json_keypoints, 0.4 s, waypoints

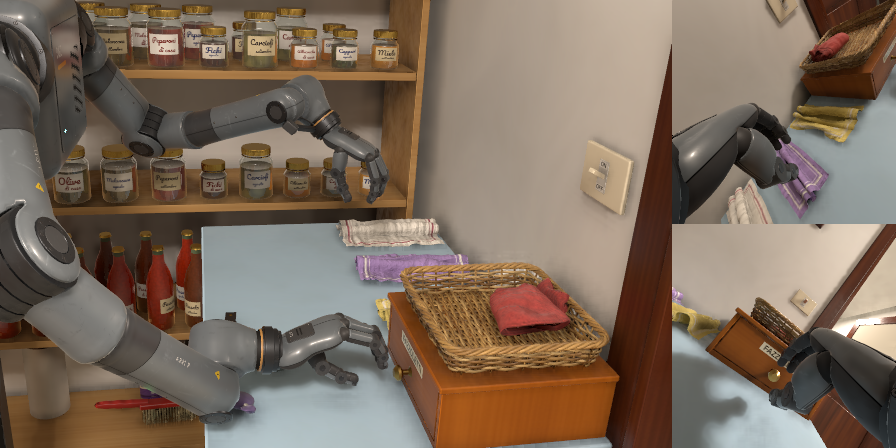R 552 -255 58, 74 2 -67, 67 3 74, 36, tips 17 20 123, 26 73 125, 6 73 124, -15 74 121. L 620 150 182, 12 -7 -99, -89 44 -14, 32, tips 17 -22 123, 26 -71 125, 6 -71 124, -15 -71 121. Base. Camera 342 -1144 630, 17 92 -36, 99 -16 4
{"right": {"points": [462.6, -257.4, 138.4, 532.8, -255.7, 37.1, 570.5, -253.8, 78.9], "thumb": [16.8, 20.3, 123.3], "index": [25.9, 73.1, 124.7], "middle": [5.6, 73.3, 124.4], "ring": [-15.0, 73.7, 120.9]}, "left": {"points": [605.9, 158.3, 301.2, 597.6, 161.1, 178.8, 643.3, 138.2, 186.0], "thumb": [16.9, -22.5, 123.5], "index": [25.7, -70.5, 124.8], "middle": [5.6, -70.7, 124.4], "ring": [-14.7, -70.9, 120.6]}, "base": [0.0, 0.0, 0.000]}

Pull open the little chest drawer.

{"right": {"points": [494.6, -256.9, 123.9, 568.8, -255.4, 25.4, 605.0, -253.7, 69.0], "thumb": [16.8, 21.2, 123.3], "index": [25.9, 71.6, 124.7], "middle": [5.6, 72.3, 124.3], "ring": [-14.9, 72.2, 120.9]}, "left": {"points": [606.0, 158.2, 301.2, 597.7, 161.0, 178.8, 643.4, 138.2, 186.0], "thumb": [17.0, -22.4, 123.4], "index": [25.6, -70.6, 124.8], "middle": [5.6, -71.3, 124.6], "ring": [-14.9, -71.5, 120.7]}, "base": [0.1, 0.0, 0.000]}
